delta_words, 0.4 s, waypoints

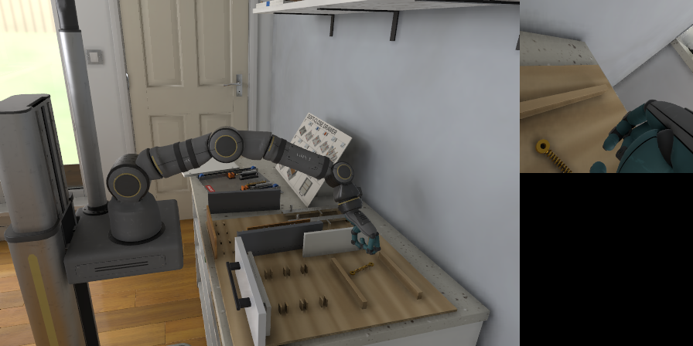R 288 557 835, -1 100 0, 56 1 -83, 8, tips 15 25 91, 15 54 92, 5 37 62. Base. Camera 627, 1 37 93, 100 -2 0

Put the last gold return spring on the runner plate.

R down 23 tipaway 0 close 8t500504497i501494497m500499499 B500500500
